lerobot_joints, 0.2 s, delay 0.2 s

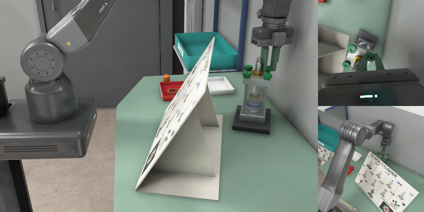R joints -8 53 50 0 77 85, 720 26 177, 0 0 -100, 97 22 0, 21. Torso joints 502. Base. Camera 373 -956 531, 1 90 -44, 100 -2 -2
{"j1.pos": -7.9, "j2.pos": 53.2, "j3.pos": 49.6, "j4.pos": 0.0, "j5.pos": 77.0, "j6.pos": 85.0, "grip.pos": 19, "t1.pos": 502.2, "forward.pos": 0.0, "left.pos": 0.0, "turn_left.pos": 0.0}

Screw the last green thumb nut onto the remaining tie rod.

{"j1.pos": -7.9, "j2.pos": 53.3, "j3.pos": 49.4, "j4.pos": -0.1, "j5.pos": 77.2, "j6.pos": 126.3, "grip.pos": 33, "t1.pos": 502.2, "forward.pos": 0.1, "left.pos": 0.1, "turn_left.pos": 0.0}
